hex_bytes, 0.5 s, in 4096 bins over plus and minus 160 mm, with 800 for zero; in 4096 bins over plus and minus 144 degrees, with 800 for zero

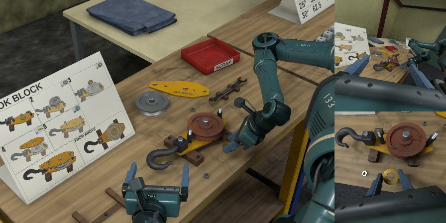R 192 929 985, -51 82 27, 43 -3 90, 43. L -19 735 693, 13 7 99, 99 -7 -12, 110. Base. Camera 996, 0 63 78, 100 0 0

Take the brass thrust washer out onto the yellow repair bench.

6967FE9F77EC7FD81EB3B800800800800800800000800800800
